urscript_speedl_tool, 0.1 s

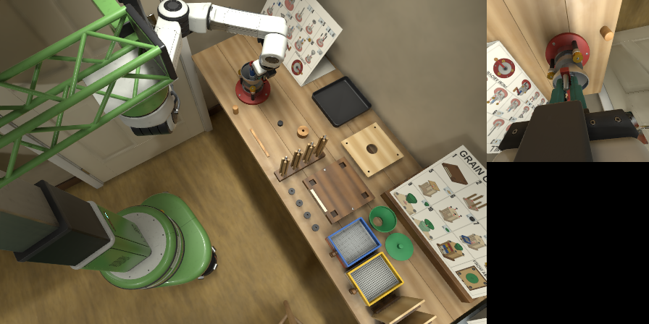R 28 1009 765, -17 94 30, -87 0 -49, 13. Base. Camera 1203, -4 93 37, 100 4 0

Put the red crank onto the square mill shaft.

speedl(in_tool([0.000, 0.000, 0.000, 0.00, 0.00, 0.00]), a=5)
rq_move(255)
set_base([0.000, 0.000, 0.00])
